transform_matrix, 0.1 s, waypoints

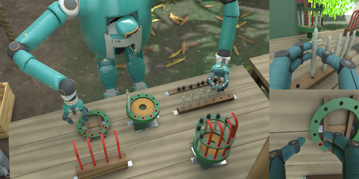R 464 -323 78, 1 0 -100, 0 100 0, 37, tips 0 -28 146, 12 27 147, -12 27 147. L 505 362 111, 82 -57 -7, -57 -82 0, 6, tips 0 12 144, 12 -11 146, -12 -11 146. Base. Camera 1363 -259 1273, -63 16 -76, 28 96 -4
right matrix: -1.000 0.000 0.008 0.464 0.000 1.000 0.004 -0.323 -0.008 0.004 -1.000 0.078; gripper: 0.037; thumb: 0.000 -0.028 0.146; index: 0.012 0.027 0.147; middle: -0.012 0.027 0.147
left matrix: 0.055 -0.569 0.820 0.505 -0.042 -0.822 -0.568 0.362 0.998 -0.003 -0.069 0.111; gripper: 0.006; thumb: 0.000 0.012 0.144; index: 0.012 -0.011 0.146; middle: -0.012 -0.011 0.146
base: 0.000 0.000 0.000

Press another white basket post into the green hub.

right matrix: -1.000 0.000 0.008 0.464 0.000 1.000 0.004 -0.323 -0.008 0.004 -1.000 0.079; gripper: 0.038
left matrix: 0.055 -0.577 0.815 0.492 -0.043 -0.817 -0.575 0.355 0.998 -0.004 -0.070 0.151; gripper: 0.000; thumb: 0.000 -0.005 0.136; index: 0.012 0.003 0.140; middle: -0.012 0.002 0.140
